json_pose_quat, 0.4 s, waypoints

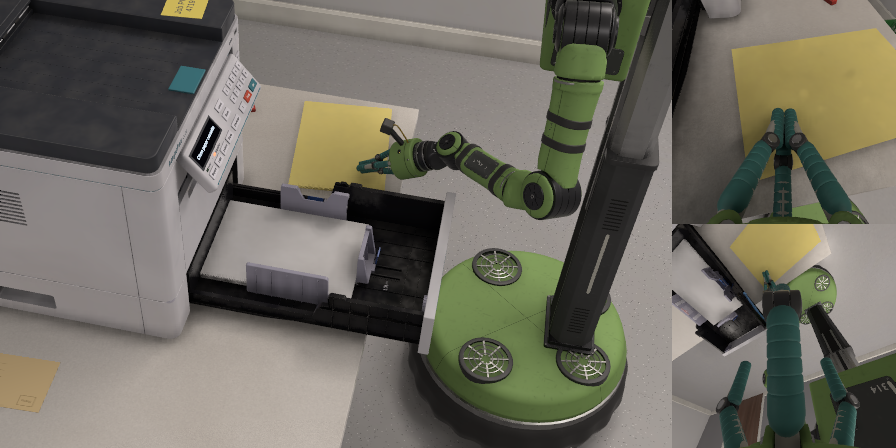R 410 55 1238, 0 0 -100, 0 -100 0, 102. L 448 114 772, 84 -15 -52, 10 -90 43, 2. Camera 242 1684 2195, 11 -69 -71, -98 -20 4
{"right": {"position": [0.410, 0.055, 1.238], "rotation": [0.000, -1.000, 0.000, 0.000], "gripper": 0.102}, "left": {"position": [0.448, 0.114, 0.772], "rotation": [0.170, 0.860, 0.150, 0.458], "gripper": 0.002}}

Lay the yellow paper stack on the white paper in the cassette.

{"left": {"position": [0.447, 0.115, 0.765], "rotation": [0.170, 0.860, 0.151, 0.457], "gripper": 0.000}}
